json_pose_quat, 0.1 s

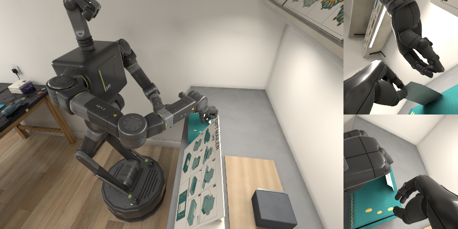R 538 50 968, 0 0 -100, 47 88 0, 12, tips 15 33 124, 23 60 125, 6 60 125, -10 40 66, -22 39 60. L 495 125 979, 67 49 -56, -54 -20 -82, 0, tips 16 -39 124, 17 -51 125, 6 -45 66, -10 -41 59, -22 -40 53. Base. Camera 589 -672 1606, -24 73 -64, 96 27 -4
{"right": {"position": [0.538, 0.050, 0.968], "rotation": [0.002, 0.241, 0.970, 0.001], "gripper": 0.012, "thumb": [0.015, 0.033, 0.124], "index": [0.023, 0.060, 0.125], "middle": [0.006, 0.060, 0.125], "ring": [-0.010, 0.040, 0.066], "little": [-0.022, 0.039, 0.060]}, "left": {"position": [0.495, 0.125, 0.979], "rotation": [0.433, -0.754, 0.461, -0.178], "gripper": 0.000, "thumb": [0.016, -0.039, 0.124], "index": [0.017, -0.051, 0.125], "middle": [0.006, -0.045, 0.066], "ring": [-0.010, -0.041, 0.059], "little": [-0.022, -0.040, 0.053]}, "base": [0.000, 0.000, 0.000]}

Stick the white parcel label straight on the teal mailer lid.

{"right": {"rotation": [0.002, 0.242, 0.970, 0.001], "middle": [0.006, 0.061, 0.125], "little": [-0.021, 0.039, 0.060]}, "left": {"position": [0.486, 0.122, 0.967], "rotation": [0.432, -0.754, 0.462, -0.177], "thumb": [0.018, -0.044, 0.123], "index": [0.017, -0.047, 0.124], "little": [-0.021, -0.040, 0.054]}}
